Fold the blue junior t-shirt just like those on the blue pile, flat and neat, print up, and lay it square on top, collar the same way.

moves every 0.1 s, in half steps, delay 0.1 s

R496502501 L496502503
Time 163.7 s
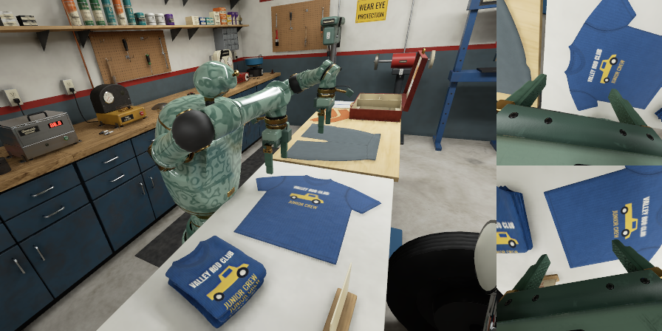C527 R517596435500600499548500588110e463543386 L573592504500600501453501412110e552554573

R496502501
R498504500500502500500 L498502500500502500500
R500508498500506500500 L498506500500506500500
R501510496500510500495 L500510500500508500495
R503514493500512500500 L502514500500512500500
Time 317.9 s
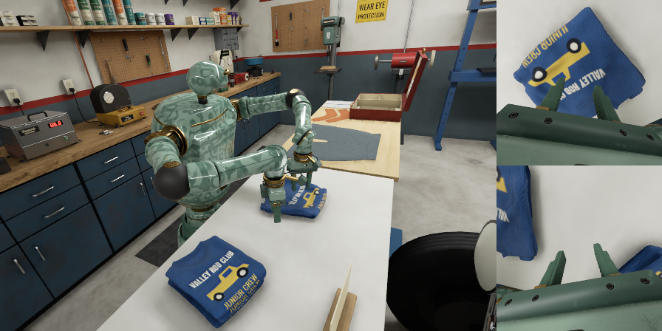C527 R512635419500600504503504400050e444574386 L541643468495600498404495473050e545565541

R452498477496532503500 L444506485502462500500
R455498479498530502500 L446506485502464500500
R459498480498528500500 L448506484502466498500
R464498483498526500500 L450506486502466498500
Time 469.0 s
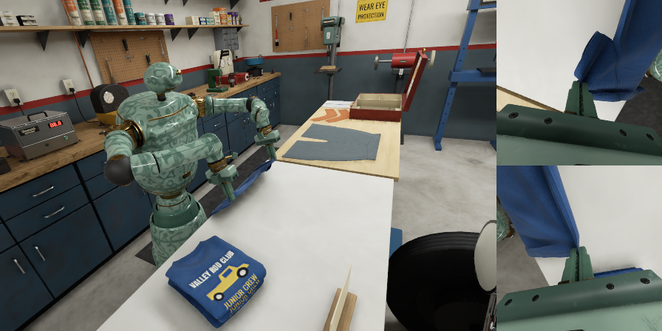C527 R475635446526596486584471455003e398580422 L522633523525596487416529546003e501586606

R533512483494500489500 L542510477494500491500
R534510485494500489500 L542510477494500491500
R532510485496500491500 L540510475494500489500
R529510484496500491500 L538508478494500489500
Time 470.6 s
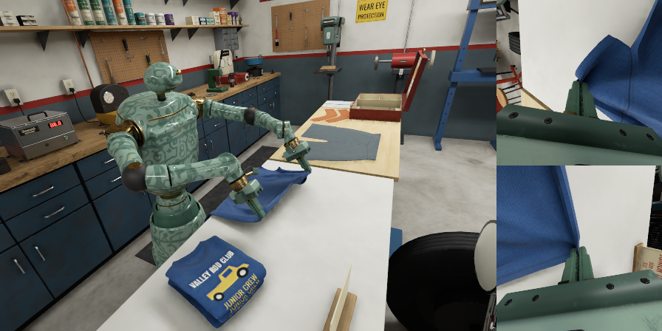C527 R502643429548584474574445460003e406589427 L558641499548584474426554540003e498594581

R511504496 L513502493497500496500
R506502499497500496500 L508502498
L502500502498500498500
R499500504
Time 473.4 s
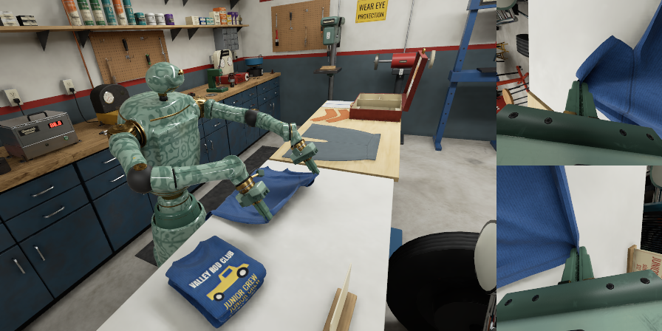C527 R508643426551582473572442461003e410590426 L566641494551582472428558539003e499594575

B511499500
B513500499
B514500499
B514500500
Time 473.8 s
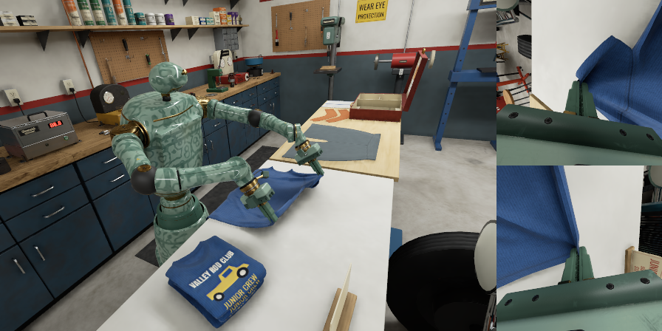C527 R512644423551582472572442461003e414590424 L570641491550582472428558539003e504594572

B514500501
B515500502
L479484498 B516499500
L486494501 B517499498
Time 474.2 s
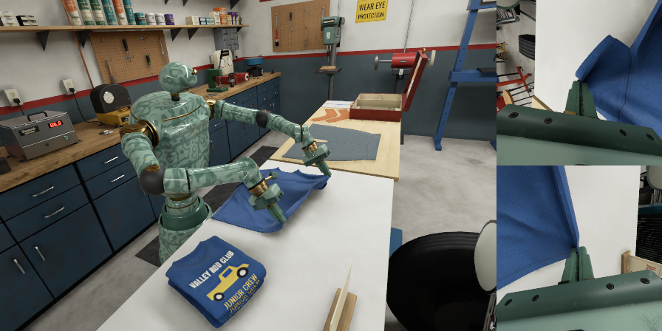C527 R519643420551582472572442461003e418590419 L577641489551582472428558539003e510594569

B519499499
B520500500
L493498506 B520500500
B519499499
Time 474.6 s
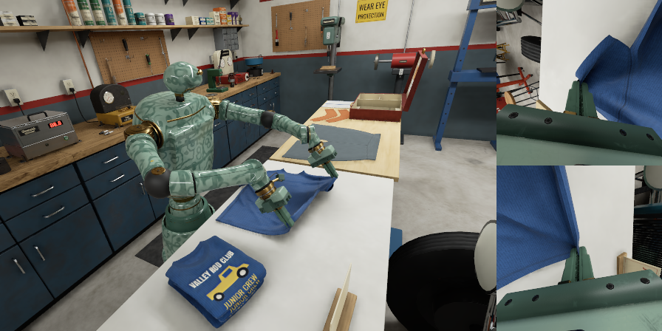C527 R526644416551582472572442461003e424590415 L583642484550582472428558539003e516594565

B519499499
B519500499
B519500500
B518499500
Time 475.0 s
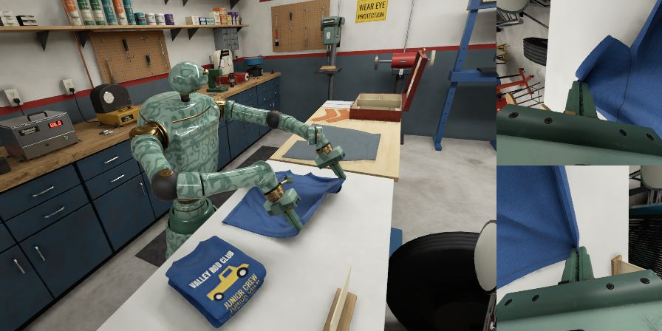C527 R532644411551582472572442461003e431590411 L590641480550582472428558539003e524594561

B518499500
B518500499
B517500499
B516500500
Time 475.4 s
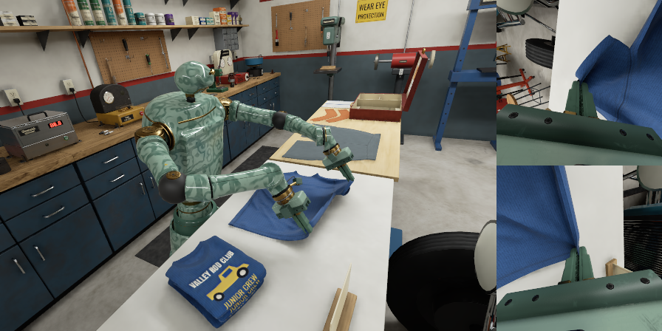C527 R539644407551582472572442461003e438590407 L597641475550582472428558540003e531594557

B515499500
B515499500
B514500500
B512500500
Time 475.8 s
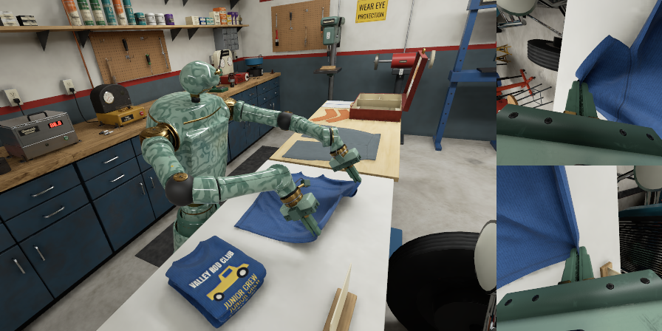C527 R545644403551582472572442461003e443590403 L603641472550582472428558540003e536594553

B511500500
B510500500
B509500499
B508500500
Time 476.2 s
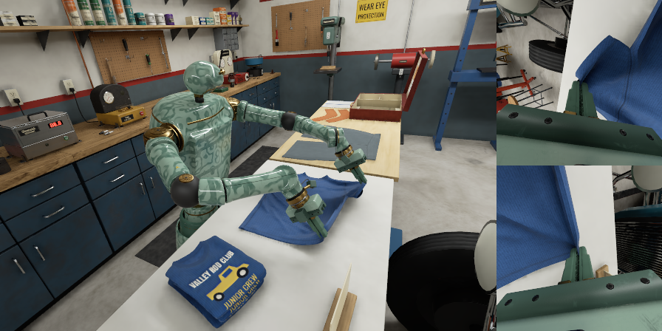C527 R549644401551582472572442461003e448590401 L607641470550582472428558540003e541594551

B507500500
B505499500
B503499500
B502500500
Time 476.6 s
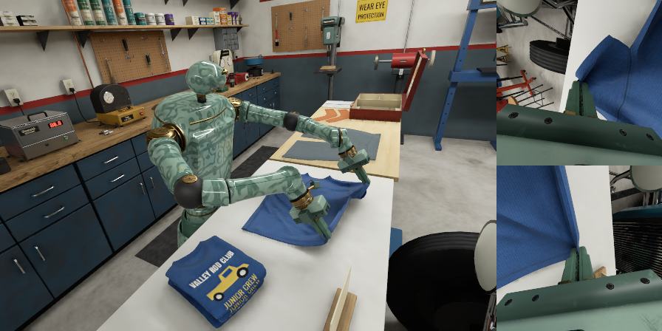C527 R551644400551582472572442461003e450590399 L609642468550582472428558540003e544594549

hold
hold
hold
hold
R495500503 L489496506
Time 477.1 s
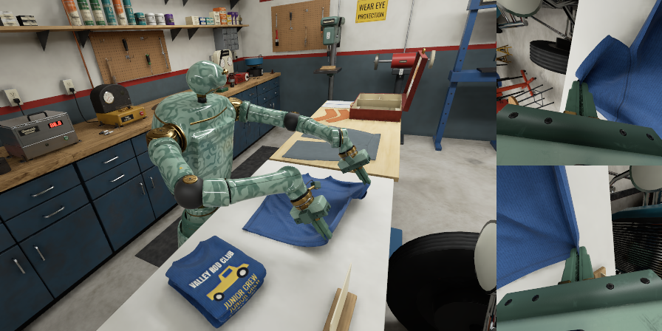C527 R551644399551582472572442461003e451590399 L609641468550582472428558540003e544594549

R493500504 L486492509500500502500
R491500504500500502500 L482486510503500504500
R491500506503500504500 L478480511503500504500
R489500506503500504500 L472476514503498505500
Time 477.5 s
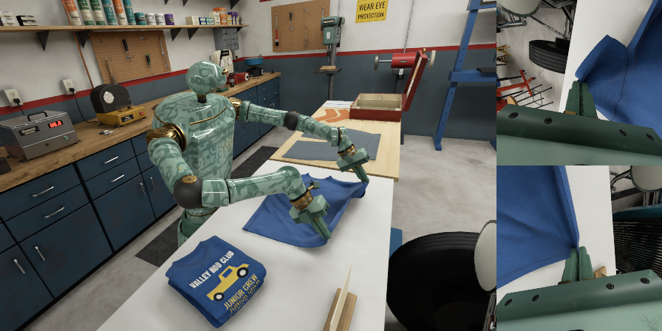C527 R551644400550582472572443461003e450590399 L608640469549583473428556540003e544593550

R487498507501500504500 L471474516504498507500
R487498507501500504500 L469476517504500507500
R487500507503500504500 L469480517504500507500
R487500507503500504500 L470480514503500505500
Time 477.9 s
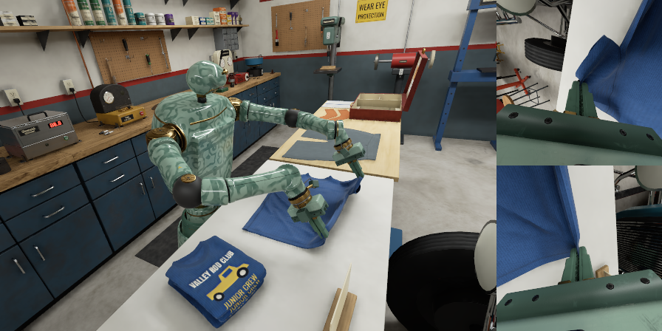C527 R549643401548584474574446460003e450589398 L603635472546585475425552541003e546591554

R487498507503500504500 L470480514503500505500
R487500507503500504500 L469480517503500505500
R488500509501500504500 L467480517503500505500
R486500509501500504500 L465484517503500505500
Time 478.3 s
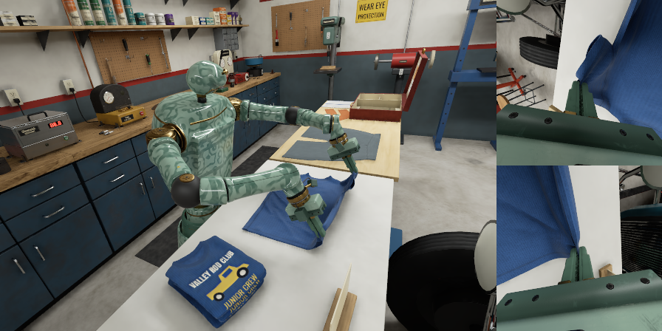C527 R547643402545586476575449459003e449589398 L597630474542588477423548542003e547589557

R487498507503500504500 L467486517503500505500
R487500507503500504500 L469490517
R487500507 L471492516501500504500
R487502507500500502500 L469494517
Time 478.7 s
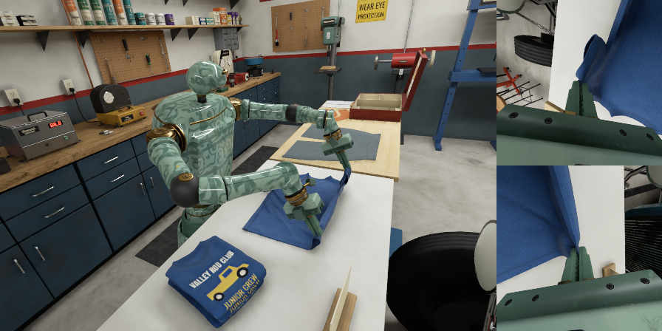C527 R544643403543587477577451458003e449588397 L591627478540589479422545543003e548587561

R487502507 L471494516
R487502507500500502500 L471496516502500502500
R487502507 L470498514
R489504506 L470502514
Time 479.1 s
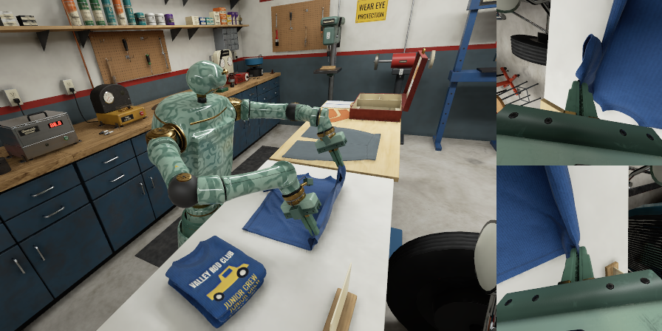C527 R542643404542588477577453458003e448588397 L585626481538590479421544543003e548586565

R487506507500500498500 L471506516
R487506507 L471510516
R487506507500500498500 L470514514
R487508507 L472518514500500500500
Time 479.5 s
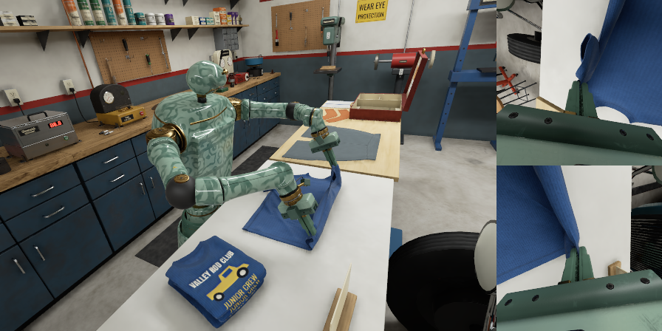C527 R540644405542588477577452458003e446588396 L579627484538590480421543543003e548586568

R487508507 L475522515
R488508509498500498500 L473524516
R487510507 L472524514
R487510507500500498500 L474522513500500498500
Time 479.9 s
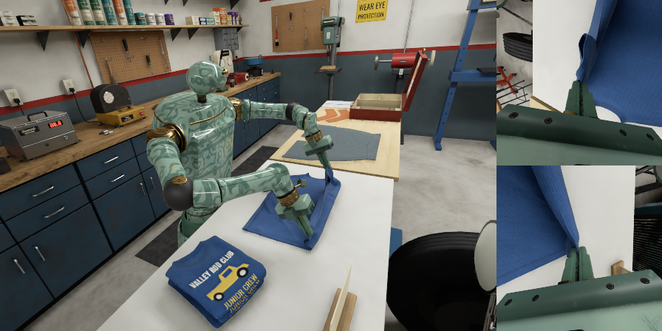C527 R538646407543587477577451458003e444589395 L574631487538590479421543543003e548589572

R489510506500500498500 L474522513
R489510506 L474524513
R487508507497500496500 L476524513
R487508507 L474526513498500498500
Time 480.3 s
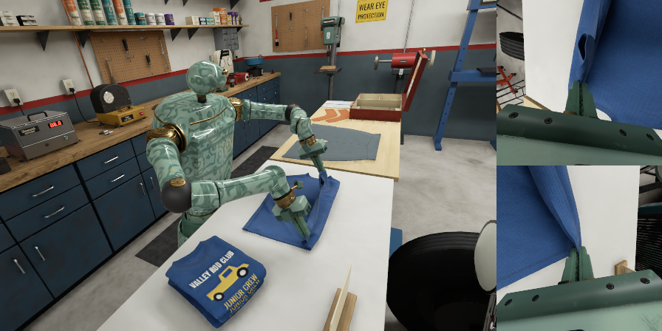C527 R536648408544587476576450459003e443590395 L569636489539590479421544543003e548591575

R487510507499500496500 L474526513
R489510506499500496500 L476528513500500498500
R489510506497500496500 L478526511500500498500
R489510504497500496500 L480526510500500498500
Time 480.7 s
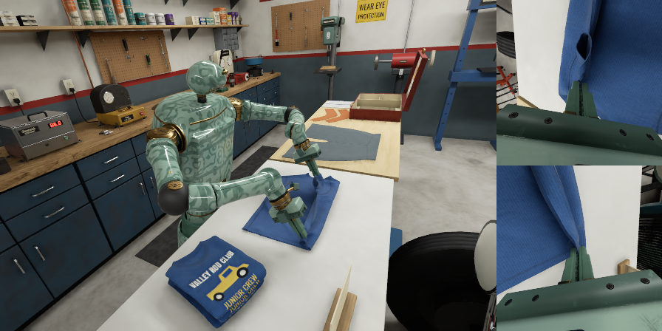C527 R534650409546585475575447459003e441592394 L564642492540589478422546542003e547595578

R491510506 L482524510500500498500
R491510506500500498500 L483522508
R491510506 L485522507
R491508504498500498500 L486522509
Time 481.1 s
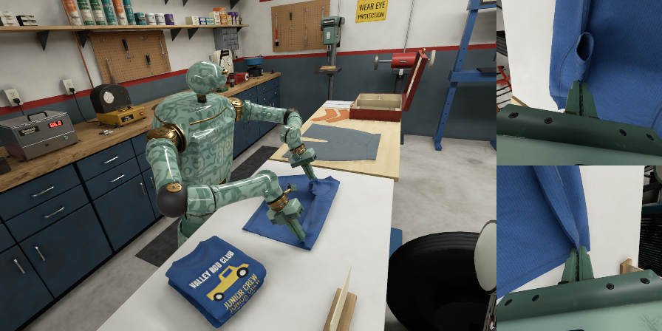C527 R532652410548584474574446460003e439593394 L561647494541588478422547542003e546598579

R493508504 L486520509
R493508504500500498500 L487518507
R495508503 L489516504
R495506503 L491512504
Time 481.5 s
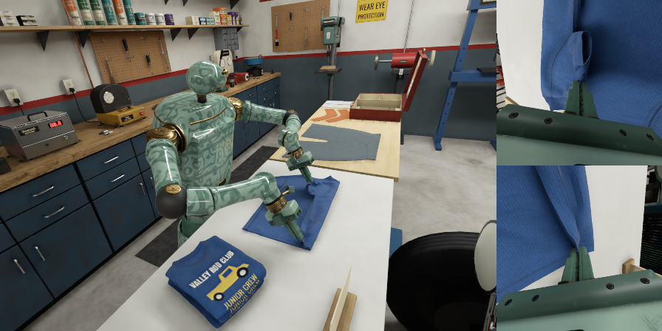C527 R531654410549583474573445460003e438594394 L558652495541588478422547542003e545601581

R495504503 L493508504
hold
R496502501
hold
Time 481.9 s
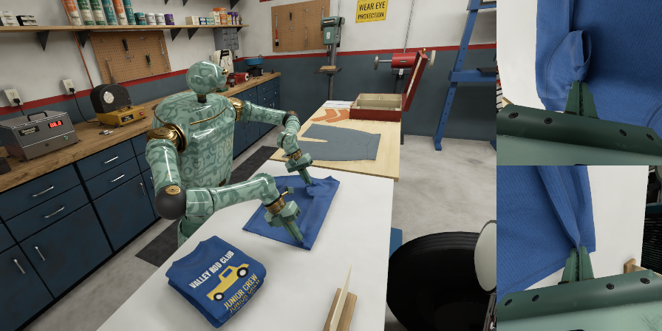C527 R531655411549583474573444460003e438595394 L557654496541588478422547542003e545602581

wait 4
R496502501 L496500501
hold
hold
L496502501
hold
R496500501500500502510 L496500501500498502510
